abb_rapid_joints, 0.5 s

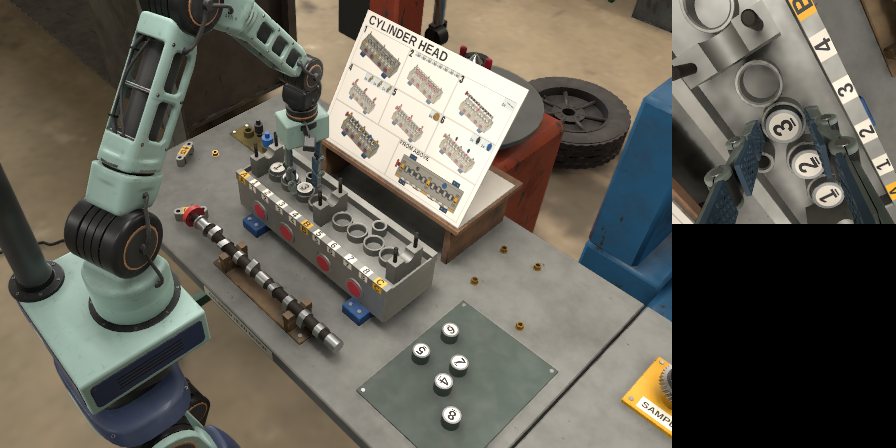R joints -19 33 -5 107 4 40 -65, 491 123 159, 0 0 -100, -97 24 0, 44. Torso joints 427. Base. Camera -175 -737 1120, 47 53 -71, 75 -66 0
MoveAbsJ [-18.7,33.2,-4.8,106.7,4.2,40.3,-64.6], vmax, fine, tool0;
g_MoveTo 43.8;
Set_torso [427.0];
Set_base [0.0,0.0,0.0];

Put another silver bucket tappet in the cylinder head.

MoveAbsJ [-15.2,23.6,-6.8,107.6,3.7,48.8,-64.3], vmax, fine, tool0;
